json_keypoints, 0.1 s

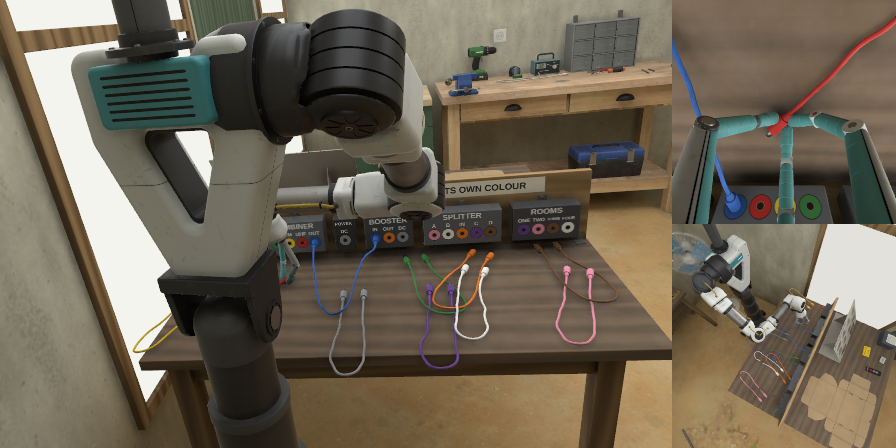R 489 145 15, 26 4 -97, 34 93 13, 9, tips 0 -14 199, 8 7 198, -5 7 197. Base. Camera -497 -338 616, 87 29 -40, 27 -96 -11
{"arm": {"points": [457.9, 141.2, 131.3, 484.0, 132.1, 13.6, 493.9, 158.9, 17.3], "thumb": [0.0, -13.7, 198.6], "index": [7.8, 7.1, 198.0], "middle": [-4.5, 6.8, 196.8]}, "base": [0.0, 0.0, 0.000]}

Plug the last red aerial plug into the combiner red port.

{"arm": {"points": [458.5, 137.8, 163.5, 487.2, 133.1, 46.7, 492.1, 152.4, 48.8], "thumb": [0.0, 0.4, 194.0], "index": [-2.7, -4.9, 192.5], "middle": [-0.5, -7.2, 193.7]}, "base": [0.1, -0.1, 0.000]}
